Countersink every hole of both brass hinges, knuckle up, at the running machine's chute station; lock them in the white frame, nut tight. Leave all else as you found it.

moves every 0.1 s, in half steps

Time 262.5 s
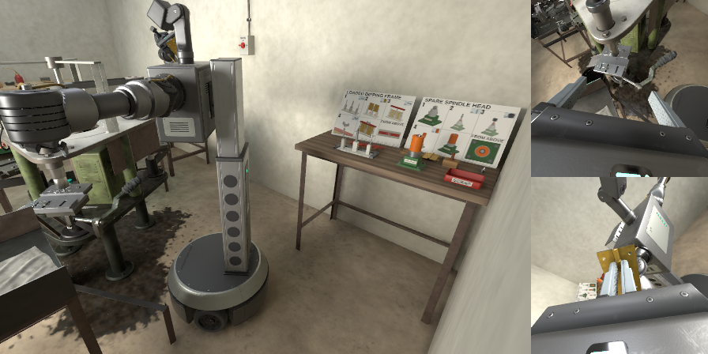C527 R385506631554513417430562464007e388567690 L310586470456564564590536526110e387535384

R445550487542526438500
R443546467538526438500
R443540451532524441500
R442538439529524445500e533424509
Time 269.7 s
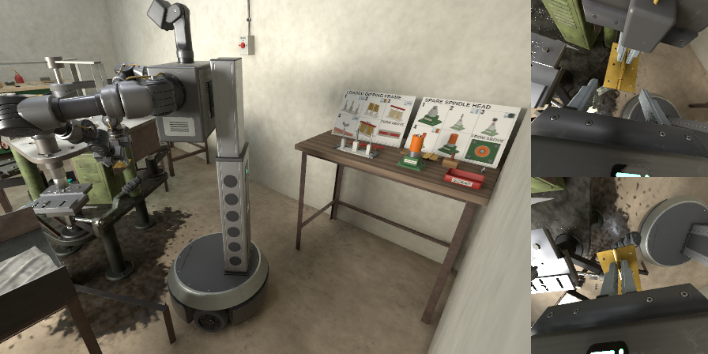C527 R324635559500600500598500520007e326539613 L327631543486575565598500520074e324551442

L496526524
L498520520
L498518516
L499512510
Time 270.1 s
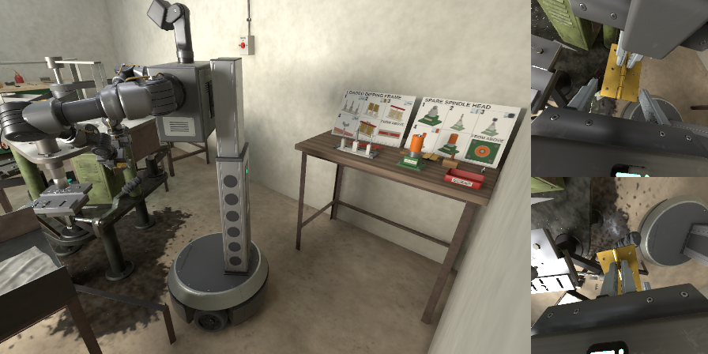C527 R324635559500600500598500520007e326539613 L326636547486575565598500520074e323555446

hold
L500500500
L500500500500500500496
hold
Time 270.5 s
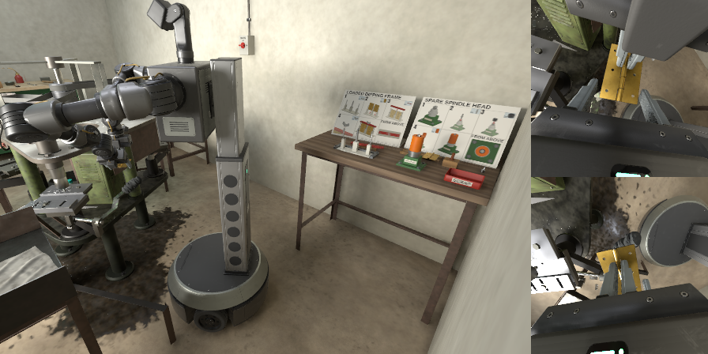C527 R324635559500600500598500520007e326539613 L326637548486574565598500520074e323556447

L500500500500500500496
L502500500500500500496
hold
L502498500500500500496
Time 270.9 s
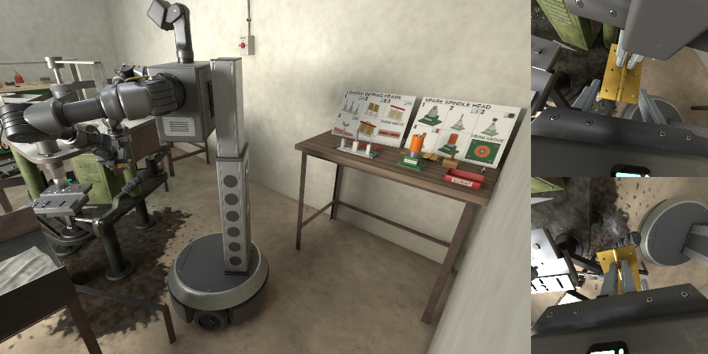C527 R324635559500600500598500520007e326539613 L326637548486575565598500520066e323556447

L500498500
L498500500500500500496
hold
L500500500500500500496
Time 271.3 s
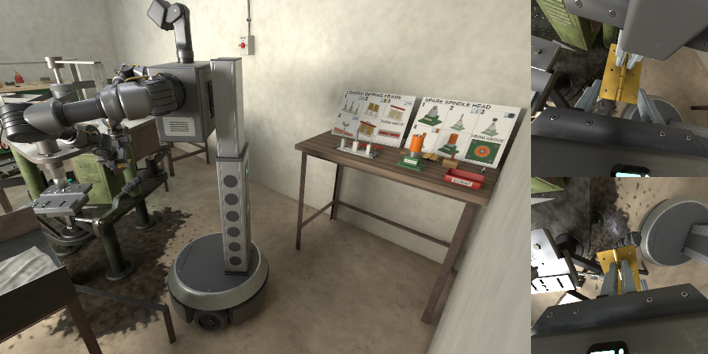C527 R324635559500600500598500520007e326539613 L326637548486574565598500520062e323556447

L500500500500500500505
hold
hold
L500500498
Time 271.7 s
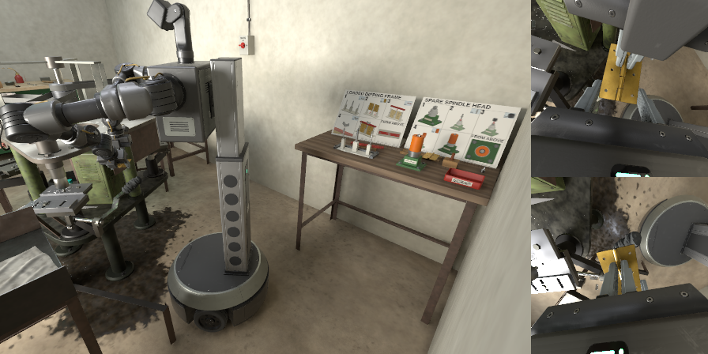C527 R324635559500600501598500520007e326539613 L326637548487574565598500520062e323556447

L499500494
hold
hold
L500500498
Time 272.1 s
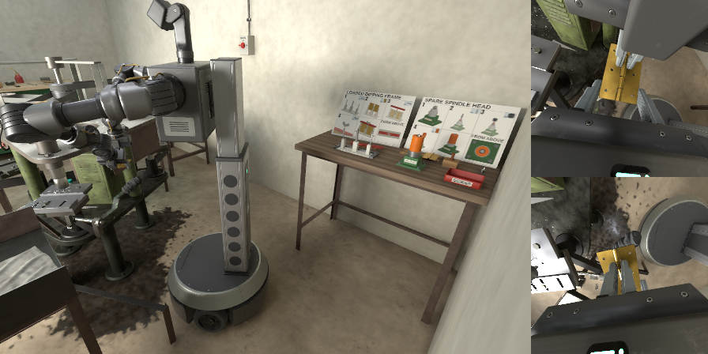C527 R324635559500600500598500520007e326539613 L326637547487574565598500520062e324556446

hold
hold
hold
hold
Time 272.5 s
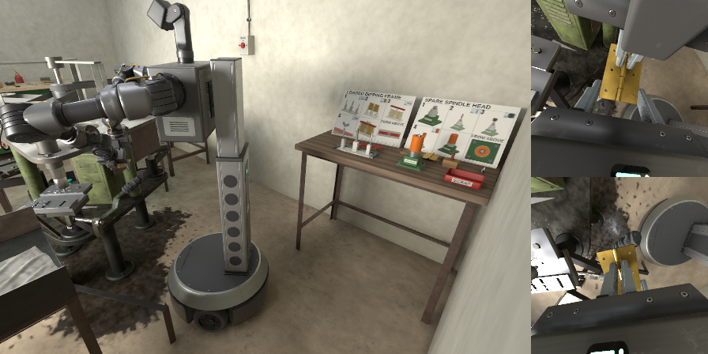C527 R324635559500600500598500520007e326539613 L326637547487574565598500520062e324556446

hold
hold
R500500502500500500518
hold
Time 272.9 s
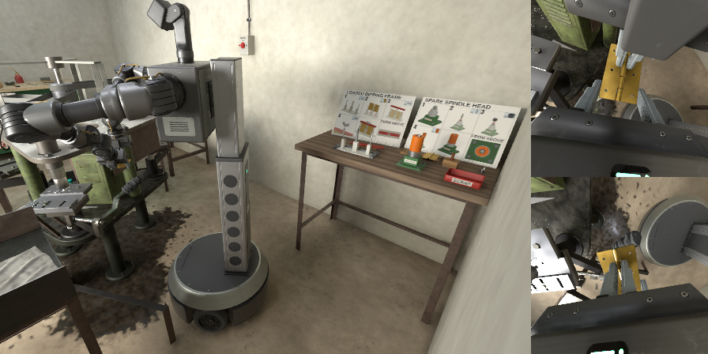C527 R324635559499600500598500520008e326539613 L326637547487575565598500520062e324556446

hold
hold
R500498500
R500484500
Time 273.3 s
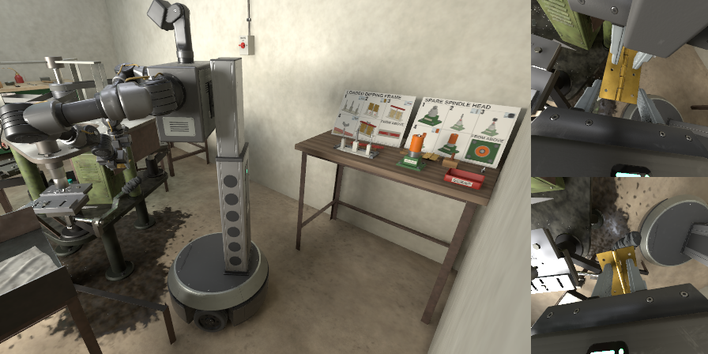C527 R324635559500600500598500520025e326539613 L326637547486575565598500520062e324556446

R502466502
R505456510500506500500
R510462519498516500500e506464525
R515490533494528501500e508482541 Le498496500
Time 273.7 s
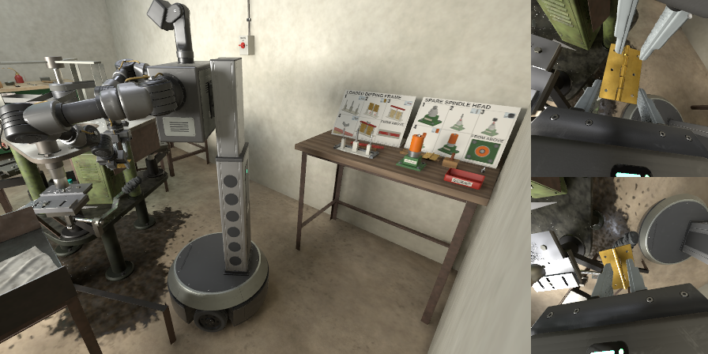C527 R325628561499600500599501515025e327534616 L326637547487575565598500520062e324556446

R520522542494534501500
R523542548492538501500 L494502497502494500500
R523548548492538501500 L487510493500486500500
R521548548492538501500 L481518486500476500500
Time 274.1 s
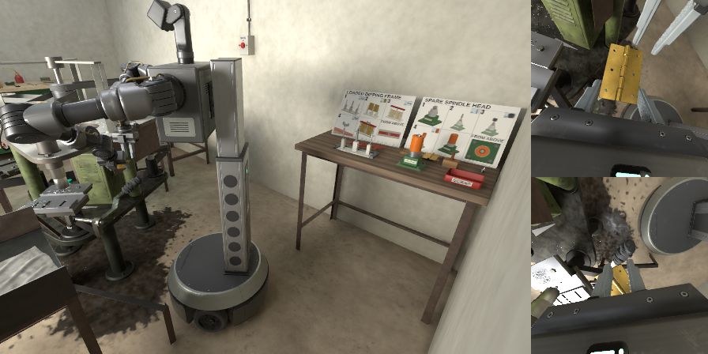C527 R329634570498600495600502491025e329539628 L325638546484574565597500524062e324556446

R521546546494538501500 L474524482500466500500
R521546546494538501500 L468530477502460500500
R523546546492538501500 L466532477500458500500
R521546546492538501500 L465532475500460502500e506530503
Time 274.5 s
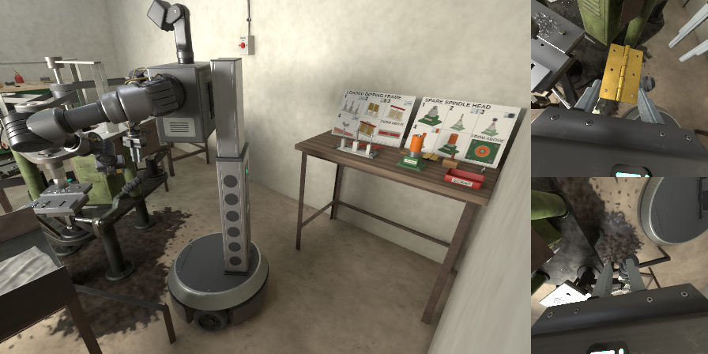C527 R333643579496600491594501465025e333548640 L319644542469575559588499548062e325563445

R520542544494536503500 L468530477500460502500e507530505
R516534537496530502500 L467532475500458500500e507532505
R512524525496520500500 L467532475500458500500e507534509
R507514513496510500500 L464532477500458502500e504532518
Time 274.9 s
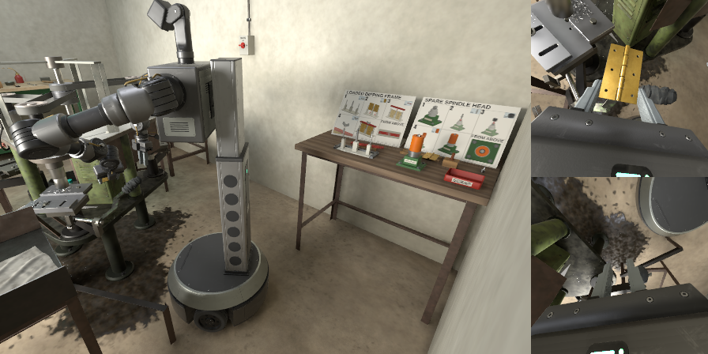C527 R336650586493599489584500446025e338555649 L312650537453575547571500570062e327569446

R503506506498504500500 L460532484500458502500
L459534492500458500500
L456534500500458500500
L452536507500458500500
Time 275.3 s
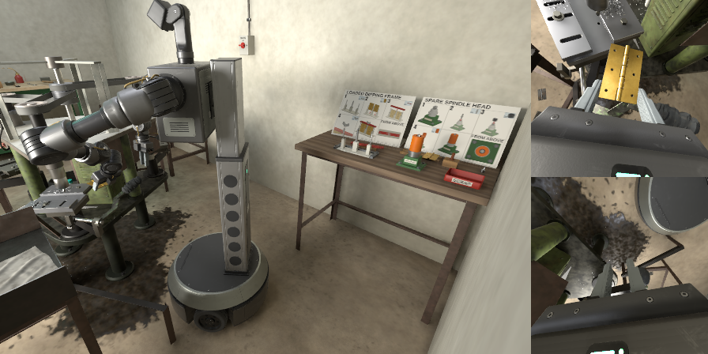C527 R336651587492599488583500445025e339555650 L304657535442575532548500588062e327577453

L449534515500458500500
L449534517500460502500
L451532517500460502500
L461526514500468502500
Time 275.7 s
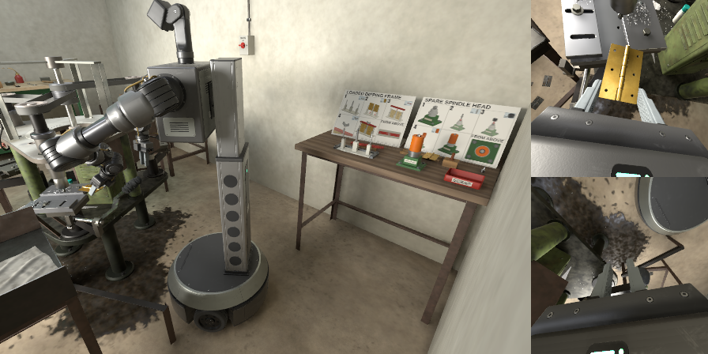C527 R336651587492599488583500445025e339555650 L294664538435574514521500598062e330587464

L473518511500476500500
L484510506500488500500
hold
hold
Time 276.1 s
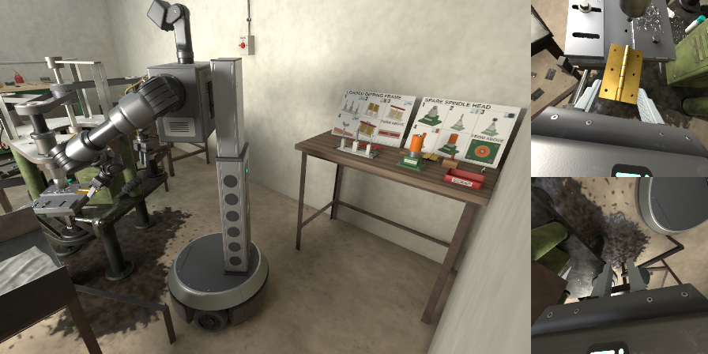C527 R336651587492599488583500445025e338555650 L290667539434575507510500599062e332591470

hold
hold
hold
hold
